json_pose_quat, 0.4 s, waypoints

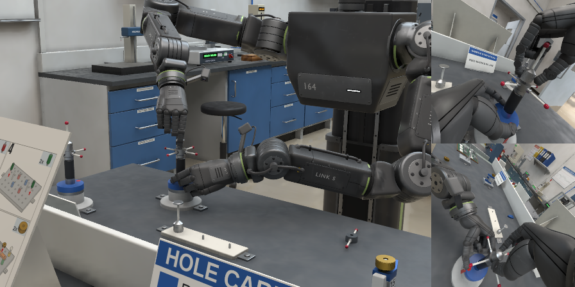R 501 -161 140, 1 0 -100, 71 70 1, 11, tips 13 23 104, 13 55 105, 5 38 58, -9 34 52, -18 34 47. L 498 -153 60, -12 -91 -41, -99 14 -2, 23, tips 13 -15 104, 13 -64 106, 5 -37 62, -8 -34 56, -18 -33 50. Base. Camera 1348 604 416, -76 -60 -24, -62 78 1
{"right": {"position": [0.501, -0.161, 0.140], "rotation": [0.003, 0.386, 0.922, 0.003], "gripper": 0.011, "thumb": [0.013, 0.023, 0.104], "index": [0.013, 0.055, 0.105], "middle": [0.005, 0.038, 0.058], "ring": [-0.009, 0.034, 0.052], "little": [-0.018, 0.034, 0.047]}, "left": {"position": [0.498, -0.153, 0.060], "rotation": [0.404, 0.547, -0.637, 0.364], "gripper": 0.023, "thumb": [0.013, -0.015, 0.104], "index": [0.013, -0.064, 0.106], "middle": [0.005, -0.037, 0.062], "ring": [-0.008, -0.034, 0.056], "little": [-0.018, -0.033, 0.050]}, "base": [0.000, 0.000, 0.000]}

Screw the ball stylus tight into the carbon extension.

{"right": {"position": [0.503, -0.161, 0.139], "rotation": [0.002, 0.386, 0.922, 0.003], "gripper": 0.001, "thumb": [0.004, 0.031, 0.104], "index": [0.024, 0.047, 0.105], "little": [-0.018, 0.034, 0.046]}, "left": {"position": [0.499, -0.154, 0.049], "rotation": [0.405, 0.555, -0.636, 0.351], "gripper": 0.031, "thumb": [0.010, -0.013, 0.104], "index": [0.005, -0.076, 0.105], "middle": [0.005, -0.037, 0.063], "ring": [-0.008, -0.033, 0.056]}}
